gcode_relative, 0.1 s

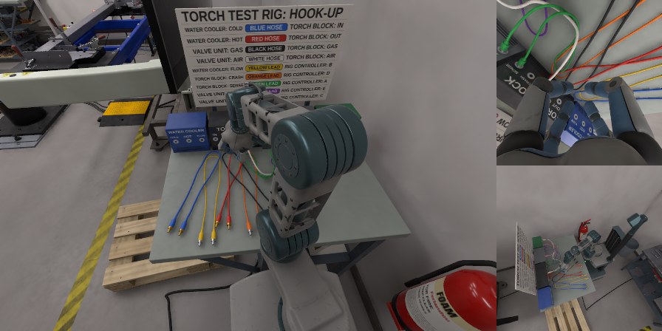R 564 139 156, 35 6 -94, -15 99 0, 34, tips 0 -27 158, 26 0 157, 0 26 157, -26 0 157. Base. Head -6 49. Camera 18 155 687, 66 -7 -75, -10 -100 0

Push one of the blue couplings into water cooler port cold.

G91 G1 X-13.4 Y14.9 Z-0.3 A-1.1 B2.7 C6.8 S34.6
